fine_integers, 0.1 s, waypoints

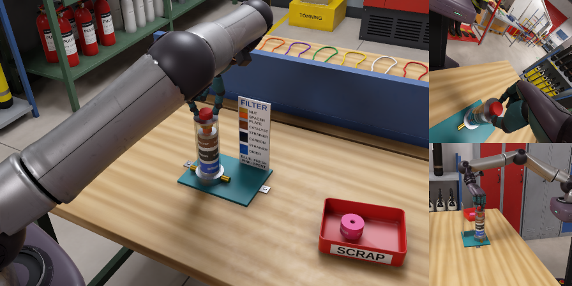R 605 113 208, 1 0 -100, -67 74 0, 15, tips 15 25 125, 15 68 126, 6 43 74, -10 40 66, -21 39 59. Base. Camera -23 -532 762, 58 57 -59, 68 -73 -5
60507,11330,20774,-11300,29197,9,1526,1536,2516,12490,1492,6756,12619,644,4327,7442,-976,4020,6612,-2106,3931,5938,0,0,0

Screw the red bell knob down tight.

60483,11290,20617,-7274,30509,-118,0,1636,4116,11990,1792,5156,12019,644,4327,7142,-976,4020,6312,-2106,3931,5638,-46,2,3
